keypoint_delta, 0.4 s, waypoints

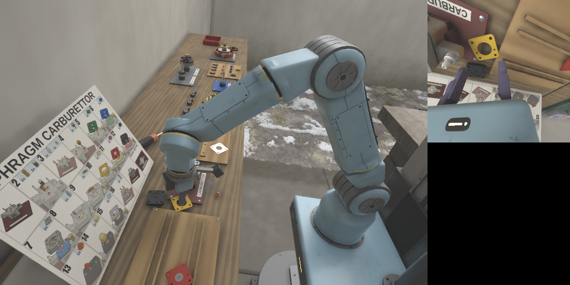R -42 516 433, 1 100 1, 44 1 -90, 58. Camera 579, 5 60 80, 100 -8 0

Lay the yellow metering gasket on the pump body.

R498544503499500498497500497
